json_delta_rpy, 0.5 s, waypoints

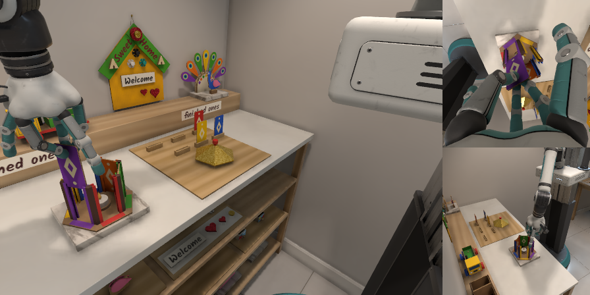R 581 280 203, 7 -13 -99, 31 -94 15, 1, tips 0 -5 145, 90 -29 144, 6 9 148, -6 9 148, -89 -29 145. Base. Camera 138 480 435, 43 -78 -46, -86 -51 6

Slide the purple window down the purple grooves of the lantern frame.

{"arm": {"position": {"x": -0.8, "y": -0.3, "z": -17.1}, "rotation": {"roll": -0.5, "pitch": -0.2, "yaw": -0.5}, "grip": 0.00, "thumb": {"thumb_x": -1.0, "thumb_y": 7.0, "thumb_z": -5.0}, "index": {"index_x": -0.3, "index_y": 0.2, "index_z": 0.2}, "middle": {"middle_x": -7.0, "middle_y": -13.0, "middle_z": -8.0}, "ring": {"ring_x": 7.4, "ring_y": -11.4, "ring_z": -8.2}, "little": {"little_x": -0.1, "little_y": 0.1, "little_z": -0.1}}}
